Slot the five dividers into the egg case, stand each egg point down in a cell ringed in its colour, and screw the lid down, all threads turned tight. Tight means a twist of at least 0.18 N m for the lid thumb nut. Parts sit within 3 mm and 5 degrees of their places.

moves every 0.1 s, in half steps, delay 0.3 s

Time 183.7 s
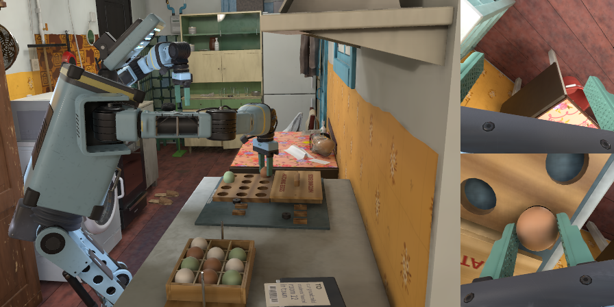C515 R531624649500600500453500588042e493562583 L449562706500600500458500591110e393527755

R500452496e501472494
R499448488e503468486
R495454464e504474459
R489468429500498502500e505484423
R486480401500496502500e500490396
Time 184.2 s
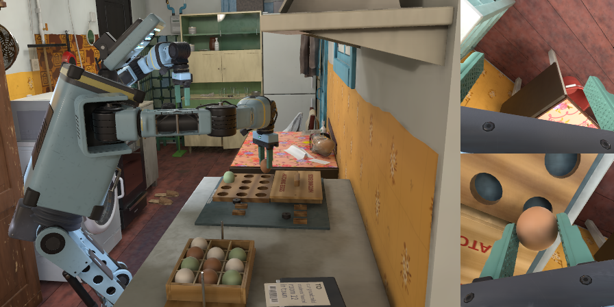C515 R531615649500600500453500588042e493558582 L449562706500600500458500591110e393527755

R483490391e493494390
R483492391500498500500
R483494391500496500500
R481494391
R481496389498496502500
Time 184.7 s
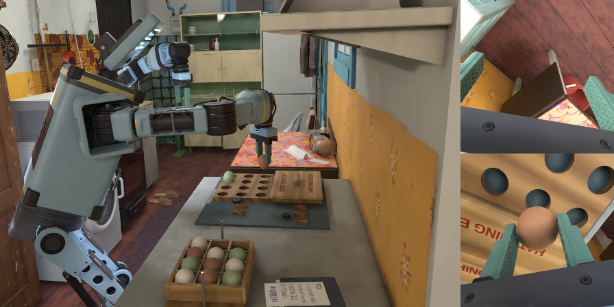C515 R528607629500600500451500587042e493553561 L449562706501600500458501591110e393528755

R483494389
R483494391500496502500e453498410
R481494391e448494415
R481494389498498500500
R483494389498498500500
